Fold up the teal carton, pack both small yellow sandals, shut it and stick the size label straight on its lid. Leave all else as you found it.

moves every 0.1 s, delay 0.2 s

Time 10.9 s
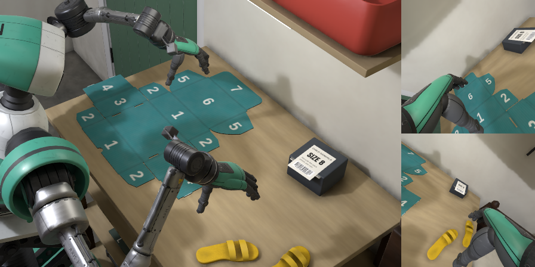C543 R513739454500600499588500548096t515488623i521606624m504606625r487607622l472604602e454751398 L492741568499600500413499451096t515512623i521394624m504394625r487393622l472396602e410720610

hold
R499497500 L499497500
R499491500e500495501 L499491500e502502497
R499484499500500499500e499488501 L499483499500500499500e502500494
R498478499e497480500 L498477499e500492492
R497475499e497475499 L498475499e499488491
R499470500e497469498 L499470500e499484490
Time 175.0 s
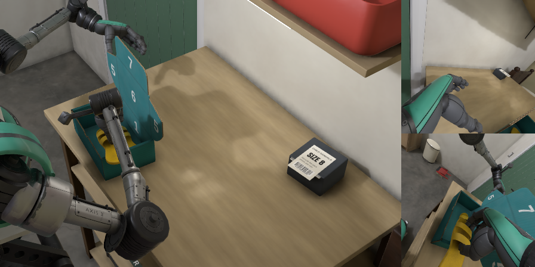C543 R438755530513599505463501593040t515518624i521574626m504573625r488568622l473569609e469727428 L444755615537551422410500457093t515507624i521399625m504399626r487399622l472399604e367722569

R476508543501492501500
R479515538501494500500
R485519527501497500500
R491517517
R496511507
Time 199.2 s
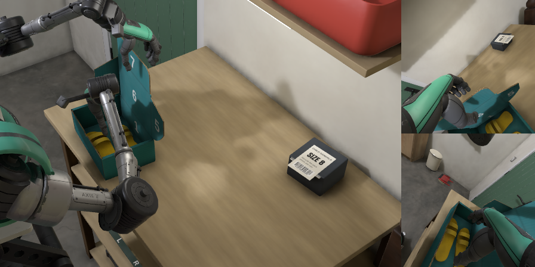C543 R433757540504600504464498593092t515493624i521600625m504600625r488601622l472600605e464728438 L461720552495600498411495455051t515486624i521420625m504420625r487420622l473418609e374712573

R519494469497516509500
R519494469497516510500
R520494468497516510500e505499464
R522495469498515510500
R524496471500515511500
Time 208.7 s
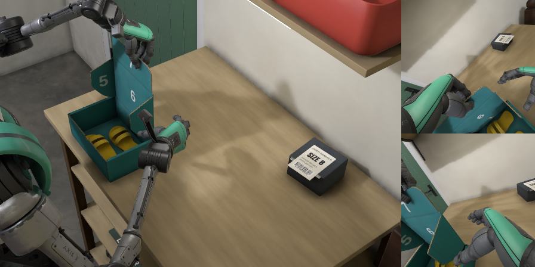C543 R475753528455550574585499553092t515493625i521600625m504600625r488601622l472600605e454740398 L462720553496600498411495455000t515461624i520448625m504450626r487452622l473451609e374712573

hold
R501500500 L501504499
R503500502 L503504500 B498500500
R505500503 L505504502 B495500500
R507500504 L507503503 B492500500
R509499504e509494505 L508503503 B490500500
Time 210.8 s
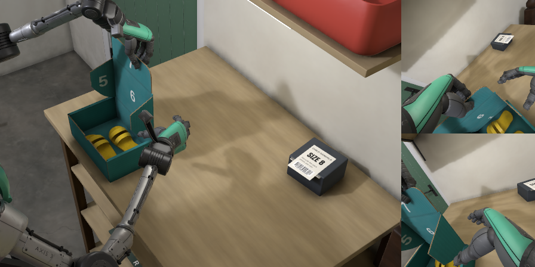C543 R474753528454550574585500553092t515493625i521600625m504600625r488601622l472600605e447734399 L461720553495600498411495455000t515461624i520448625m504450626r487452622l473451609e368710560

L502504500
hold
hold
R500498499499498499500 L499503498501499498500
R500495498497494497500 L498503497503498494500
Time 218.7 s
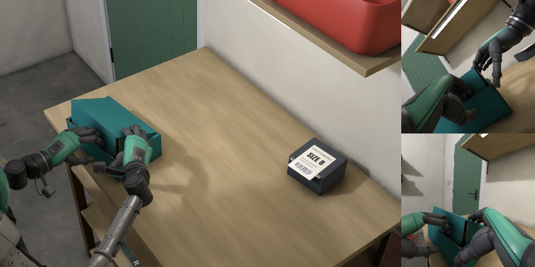C543 R447763519452563561531447579093t515493625i521600626m504602625r488604621l472600605e435743392 L428773524558565550452576457037t515480625i521428625m504428625r488426622l472424609e318742534

Rr500494501
Lm500497501
Rm500496500r500494502 Li501497501
Rm500496500r500494502
R499502499 L500498500i501497501m500496501
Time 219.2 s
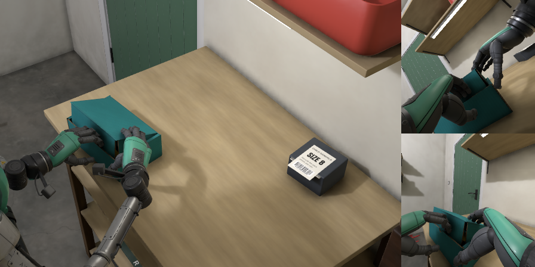C543 R447764518452563561531447579093t515493625i521601625m504601625r488603621l472600605e434743392 L428773524558565550452576457037t515480625i521427625m504428625r488426622l472424609e318742534

R498503499499500501500r500494501 L499497498i500496500
R497505498r500493501 L496496496
R495508497498500501500 L493494494e497497503
R495510497 L490492491i499500500m501500500
R495511497498500501500m500501500 L489491490i500502500m500502500
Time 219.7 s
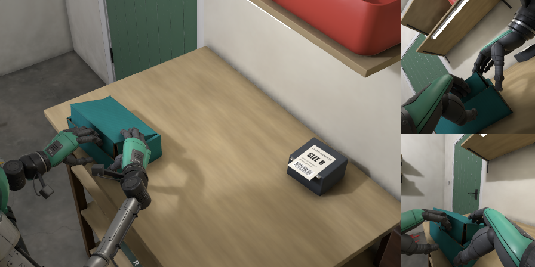C543 R446765518452563561532448579091t515493625i521601625m504598625r488601622l472600605e434743391 L427771522558565550452576457041t515480625i521424625m504424626r488426622l472424609e317741534

R496511497m500502500r499495501 L489493491m500502499
R496511497m500502500 L491495493500501500500i500502500
R497510497 L495496495
R498508498m500501500r500496501
R499505499499500500500 L499499499
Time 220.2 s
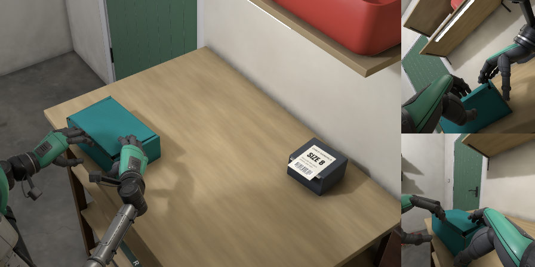C543 R444770516452564560532449580092t515493625i521601625m504600625r487600622l472600605e431745390 L422768518558565549451576457039t515480625i521426625m504426625r488426622l472424609e314740534

hold
R500501500r500497500
hold
hold
R501492499t500503500i500496500m500497500r500495500l500497501 Lt500504500i500496500m500497500r500496500l500496500
R504484497499501500500t500509500i500491500m500491500r500490500l501492503 Lt500509500i500491500m500491500r500491500l500491500
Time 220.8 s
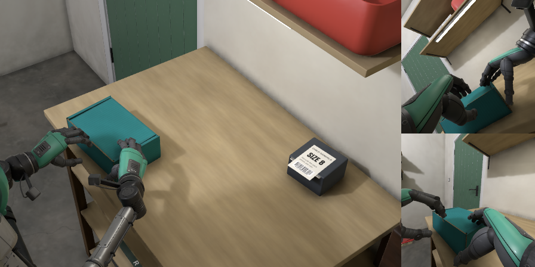C543 R444772516452564560532449580092t515493625i521601625m504600625r488600621l472600605e431745390 L422768518558565549451576457039t515480625i521427625m504426625r488426622l472424609e314740534

R513477492499505498500t500511500i500489500m500488500r500488500l501492503e517486484
R521476486498509495500t500510500i500489500m500488500r500488500l500499501e519481476
R530479479498513493500t500510500i500489500m500488500r500488500l500497502e517479471
R535484475497515492500t500510500i500489500m500488500r500488500l500492502e512479470 L500499500500500501500t500501500
R538487473497516491500t500509500i500489500m500488500r500489500l500490502 L501498502499500502500
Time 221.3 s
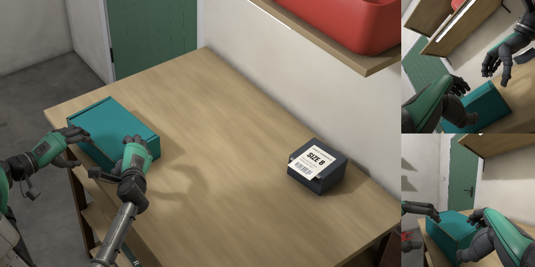C543 R450763512460568562537450578066t515506625i521586626m504586626r488585622l472594607e436740384 L422768518558565549451576457056t515488625i521418625m504417625r488417622l472415609e314740534

R538487474497516491500t500509500i500490500m500495500r500495500l500488500 L502496505497500504500
R537489474497515491500t500509500i500494500m500494500r500496500l500490500 L503493511494500508500
R538489475496516490500t500503499i500497499m500497499r500498500l500491500 L505489515491501511500
R539490474496517490500t501516496i500490498m500492498 L506486517489502513500
R540490474496517491500t500502500i500499500m500499500 L506486518488502514500
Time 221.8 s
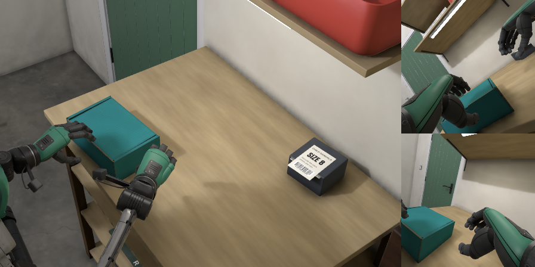C543 R473756497494576565551447568036t515521625i521571625m504572625r488572622l473576610e434735371 L423766522551574543444567452057t515489625i521418625m504417625r488417622l472415609e314738537

R540490474496517491500t501510499i500496500m500498500 L507486518488502514500
R539491475496517490500t499495502i500505501m500502501 L507487518489501515500e513490519
R539491475496517490500t500496501 L507487518489501515500e516490519
R540492474497516490500 L507487518489502515500e516491517
R541495473499514490500i500501500 L509487517490506513500
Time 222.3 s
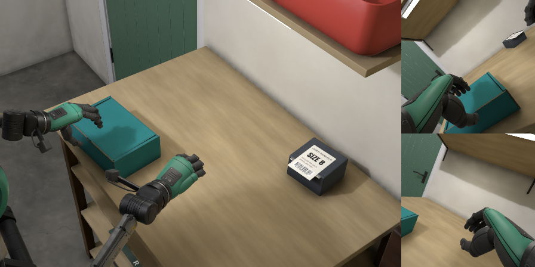C543 R495751484525578557560441554029t515525624i521570625m504570625r488571622l473573610e423742372 L426759530530592525428539442057t515489625i521418625m504417625r488417622l472415609e319732547

R541499473500512490500t500499500 L511487516493509511500
R542501472502510490500 L513487515496513509500
R543503472503508489500 L514487515498515508500
R544503471503507488500 L516487514498517507500
R544503471503508488500 L516487514499517507500
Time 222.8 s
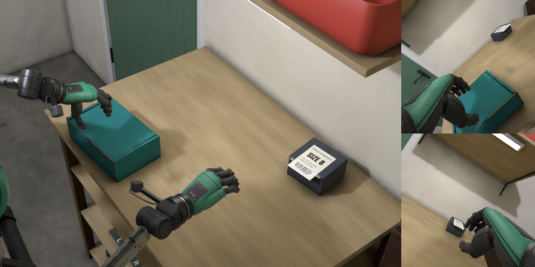C543 R517750469549570551558430541032t515523625i521571625m504570625r488571622l473573610e421744374 L431753538514598511413518453057t515489625i521418625m504417625r488417622l472415609e325726555

R543503471504508489500 L516487514499517507500
R543503472504508489500 L516487515499517507500
R543503472504508489500 L516487515498518507500
R541503474503507490500 L516487514498518507500
R532502480503506492500 L516487514498517506500
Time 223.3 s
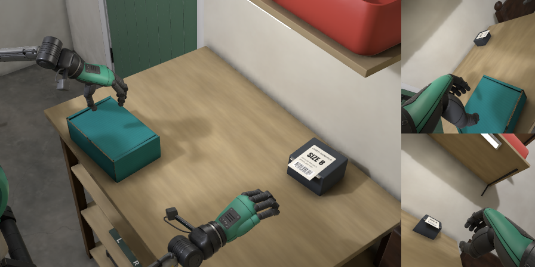C543 R538750455567557548548418530032t515523625i521571625m504570625r488571622l473573610e424744377 L438747545505600507402507479057t515489625i521418625m504417625r488417622l472415609e331721560

R522501486502504494500 L516487514499517506500
R510501493 L515487514499517507500
R504499497500501499500 L515487513499518507500
L515487513499517506500
L515488513499516506500
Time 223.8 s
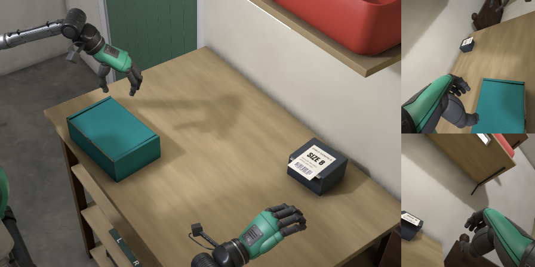C543 R551751447576547545541412524032t515523625i521571625m504570625r488571622l473573610e430743382 L447740553493600504401493513057t515489625i521418625m504417625r488417622l472415609e347716563

L512491510499513505500
L508493507500509503500
L504496504500505502500
hold
hold
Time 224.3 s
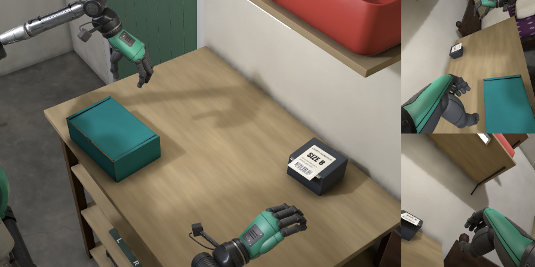C543 R551751447576547544541412523032t515523625i521571625m504570625r488571622l473573610e430743382 L452736558486599504407486533057t515489625i521418625m504417625r488417622l472415609e359713562

hold
hold
B501500501
B504500511
B511500528
B518500546
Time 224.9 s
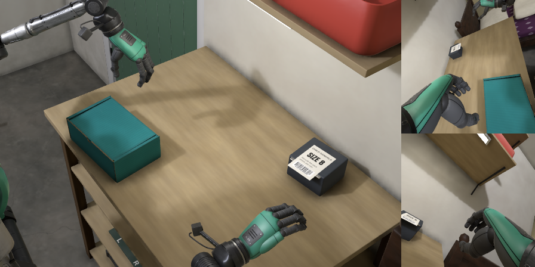C543 R552751449576547545541412524032t515523625i521571625m504570625r488571622l473573610e431743383 L451736559486599504407486533057t515489625i521418625m504417625r488417622l472415609e358713562

B524500557
B525500560
B523500555
B516500542
L497498497 B508500523
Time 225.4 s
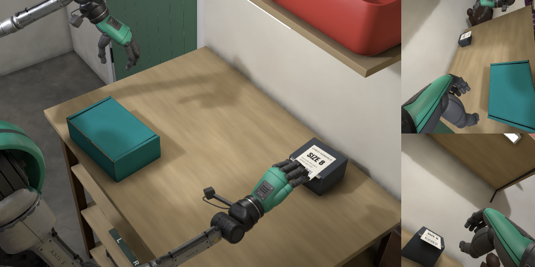C543 R558751491566548558536412531032t515523625i521571625m504570625r488571622l473573610e451743403 L439736580485599501402485514057t515489625i521418625m504417625r488417622l472415609e346713566

hold
hold
R499499498
hold
L501501502
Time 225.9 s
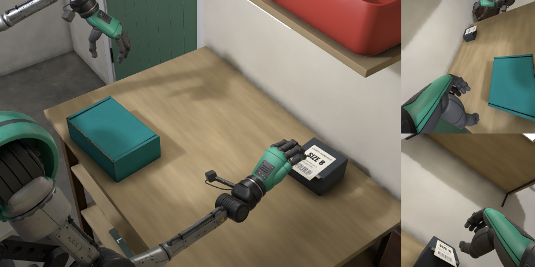C543 R557750499564547561534412532032t515523625i521571625m504570625r488571622l473573610e455743408 L434736583486599501402486510057t515489625i521418625m504417625r488417622l472415609e343713566

hold
hold
hold
R500501499 L500501499
R500508500e500507500 L500508500e502511499
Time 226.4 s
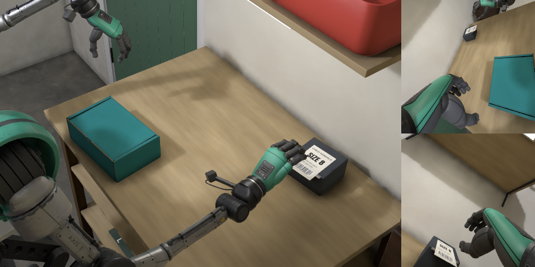C543 R557751499564547561535412532032t515523625i521571625m504570625r488571622l473573610e455743407 L435736583486599501402486510057t515489625i521418625m504417625r488417622l472415609e343713566

R500517501e500517500 L500517501e504523499
R500525501e500525500 L500525501e504532499
R501525500e500526499 L501525500e504531500
R500521500500500500500e500525499 L500521500e503529501
R500513499e500521498 L499513500e504524502
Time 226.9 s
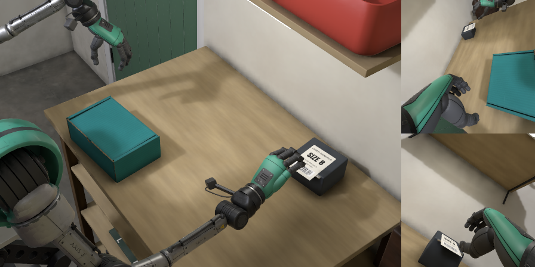C543 R557759499563548561535412533032t515523625i521571625m504570625r488571622l473573610e455749408 L435744583486599501402486511057t515489625i521418625m504417625r488417622l472415609e344721565

Re500512498 Le503513501
R500498500 L500498499
L500497499
hold
hold
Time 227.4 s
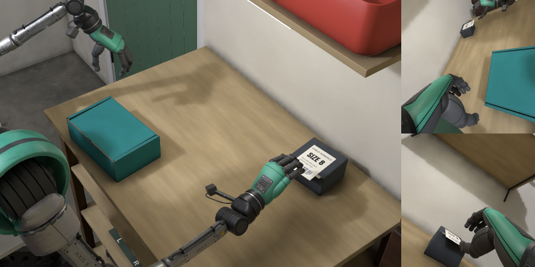C543 R557763499564547561535412533032t515523625i521571625m504570625r488571622l473573610e455757407 L435748583486599501402486511057t515489625i521418625m504417625r488417622l472415609e345730566

R503508503
R507515505
R512520509500501499500
R515520512
R515515514
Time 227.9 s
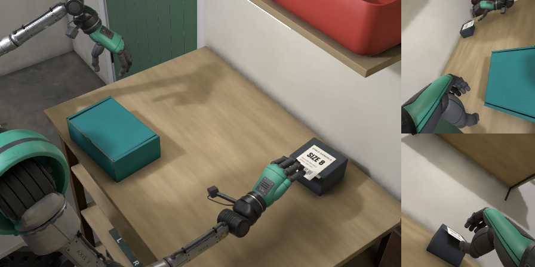C543 R560768501564547561534412532032t515523625i521571625m504570625r488571622l473573610e457756411 L435748583486599501402486511057t515489625i521418625m504417625r488417622l472415609e345730566

R514507513
R511502511
R507501507
R503501503
R501500501
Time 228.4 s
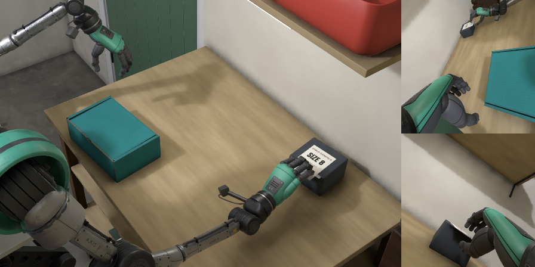C543 R566772507565547560534412532032t515523625i521571625m504570625r488571622l473573610e462754420 L435748583486599501402486511057t515489625i521418625m504417625r488417622l472415609e345730566

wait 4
R500500499
hold
hold
hold
Rt500506500i500495500m500495500r500495500l500496500
hold
Rt500506500i500495500m500495500r500495500l500496500
Rt500505500i500495500m500495500r500495500l500495500
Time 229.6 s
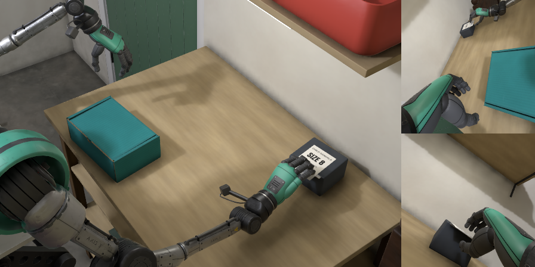C543 R567772507565547560534412532027t515526625i521568625m504568625r488568622l473571610e463753421 L435748583486599501402486511057t515489625i521418625m504417625r488417622l472415609e345730566

Rt500504500i500495500m500495500r500495500l500494500
Rt500505500i500495500m500495500r500495500l500494500
Rt500505500i500495500m500495500r500495500l500494500
Rt500505500i500495500m500495500r500495500l500494500
Rt500505500i500494500m500495500r500495500l500494499
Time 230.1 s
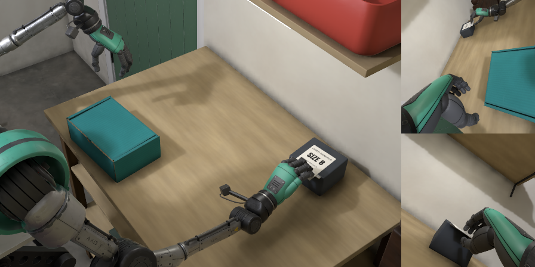C543 R567772507565547560534412532011t515534625i521560626m504560625r488561622l473563610e463753421 L435748583486599501402486511057t515489625i521418625m504417625r488417622l472415609e345730566

Rt500505500i500494500m500495500r500495500l500494499
Rt499505500i500499500m500500499r500495500l500495500
Rt500504499i500497499m500498499r500494500l500496500
Rt500508496i500495497m500497498l500497500
Ri499494497r500497499
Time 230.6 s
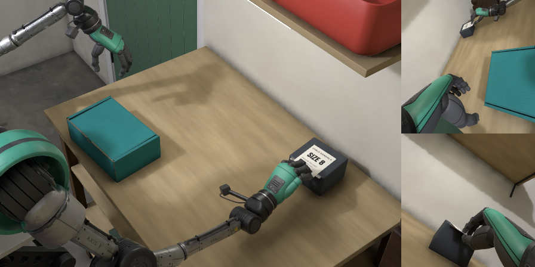C543 R567772507565547560534412532002t515539625i521556626m504556626r487553622l472554609e463753421 L435748583486599501402486511057t515489625i521418625m504417625r488417622l472415609e345730566

Rt501510496i499494498m500496499r501497499l500498500
R499501499t501511497
Rt501512496i500494498r501497499
Rt501513496i500493498m500496498
Rm500495498r500496498
